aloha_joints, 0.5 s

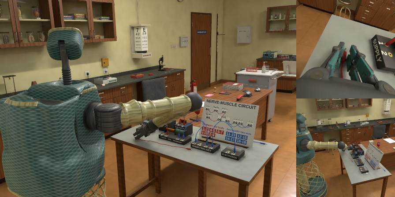R joints 92 37 57 100 -40 -8 121, 773 17 32, 25 77 -58, 95 -31 0, 18. Torso joints 679. Base. Camera -937 -928 817, 87 43 -24, 43 -90 -4
[1.597, 0.650, 1.003, 1.750, -0.705, -0.140, 2.117, 0.16, 0.679, 0.000, 0.000, 0.000]

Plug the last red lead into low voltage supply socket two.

[1.597, 0.647, 1.000, 1.746, -0.702, -0.141, 2.117, 0.08, 0.679, 0.000, 0.000, 0.000]
